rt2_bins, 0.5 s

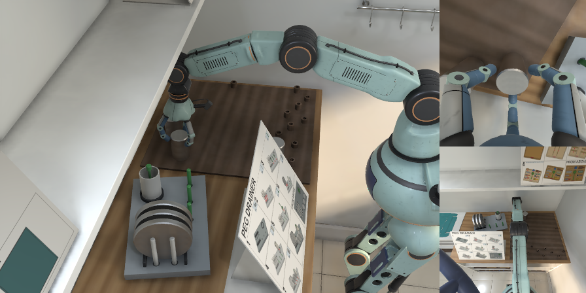R 691 5 88, 5 0 -100, 21 98 1, 62, tips 0 -40 146, 33 19 146, -33 19 146. Base. Camera 335 1303 1148, 13 -76 -64, -99 -16 -2

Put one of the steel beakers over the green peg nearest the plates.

0 128 128 125 128 128 128 145 128 132 128 124 126 127 132 126 128 128 128 128
